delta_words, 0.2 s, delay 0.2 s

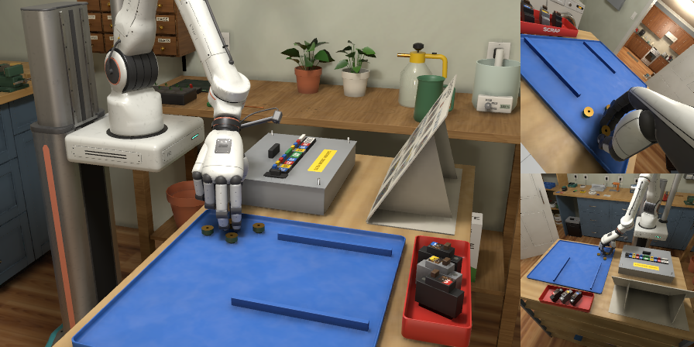R -70 575 1209, 0 100 0, -11 0 -99, 17, tips 22 50 175, 33 88 177, 9 89 177, -14 57 88, -30 57 78. Base. Camera 599, -1 36 93, 100 2 0

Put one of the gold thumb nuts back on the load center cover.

R up 8 tipaway 0 close 15t500508498i500497499m500494498r500501495l500501497 B500500500
